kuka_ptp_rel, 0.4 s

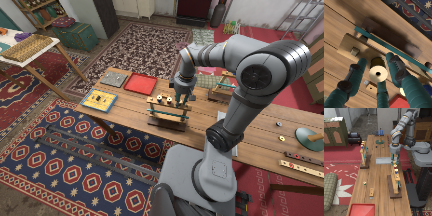R joints -1 -50 4 119 -17 66 -47, 387 212 304, 0 1 -100, -98 19 1, 42. Torso joints 836. Base. Camera 5 191 854, 49 17 -86, 32 -95 0

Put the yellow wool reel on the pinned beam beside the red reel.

PTP_REL {A1 -0.89, A2 0.35, A3 -6.06, A4 -7.95, A5 -6.15, A6 17.38, A7 -5.34}
GRIP(75.2)
